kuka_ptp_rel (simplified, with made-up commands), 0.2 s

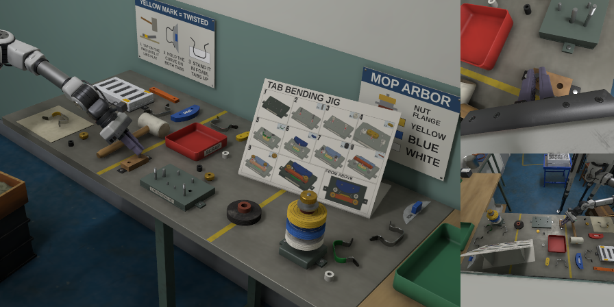R joints -53 98 101 128 119 37 -41, 708 -187 847, 45 -55 -70, -77 -63 1, 9. Torso joints 569. Base. Camera -86 -1633 1816, 54 67 -52, 79 -62 2

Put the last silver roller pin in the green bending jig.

PTP_REL {A1 -0.75, A2 3.71, A3 -3.81, A4 0.52, A5 -6.37, A6 0.24, A7 1.69}
GRIP(0.0)
